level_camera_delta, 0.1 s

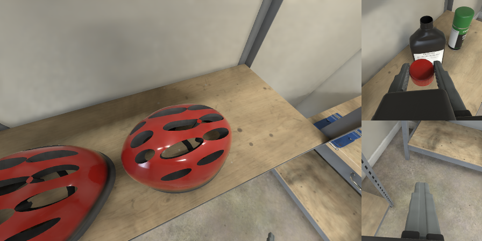R 418 808 -107, 61 64 46, 61 0 -80, 0. L -114 670 106, 35 57 74, 90 0 -43, 39. Base. Camera 913, 0 83 55, 100 0 0

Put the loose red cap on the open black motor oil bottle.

R500500500 L514495522499491499461 B500500500
